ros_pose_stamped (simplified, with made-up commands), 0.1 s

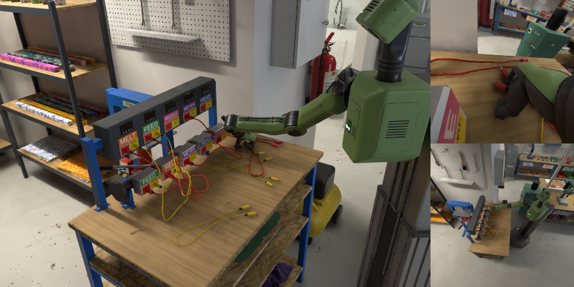R 392 -605 1, 14 -27 -95, -92 -39 -2, 22, tips 17 23 106, 16 77 107, 6 43 74, -10 40 66. Base. Camera 537 942 855, 0 -88 -47, -100 2 -3
pose: {position: {x: 0.3915, y: -0.6049, z: 0.0005}, orientation: {x: 0.822, y: -0.548, z: 0.136, w: 0.077}}
gripper: {position: 0.0221}
thumb: {thumb_x: 0.0166, thumb_y: 0.0229, thumb_z: 0.1065}
index: {index_x: 0.0163, index_y: 0.0767, index_z: 0.1071}
middle: {middle_x: 0.0064, middle_y: 0.0434, middle_z: 0.0744}
ring: {ring_x: -0.0099, ring_y: 0.0402, ring_z: 0.0661}
base: {forward: 0.0000, left: 0.0000, turn_left: 0.000}

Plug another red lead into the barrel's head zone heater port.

pose: {position: {x: 0.3924, y: -0.6056, z: -0.0027}, orientation: {x: 0.822, y: -0.548, z: 0.134, w: 0.076}}
gripper: {position: 0.0191}
thumb: {thumb_x: 0.0166, thumb_y: 0.0259, thumb_z: 0.1054}
index: {index_x: 0.0173, index_y: 0.0697, index_z: 0.1062}
middle: {middle_x: 0.0064, middle_y: 0.0434, middle_z: 0.0724}
ring: {ring_x: -0.0099, ring_y: 0.0402, ring_z: 0.0641}
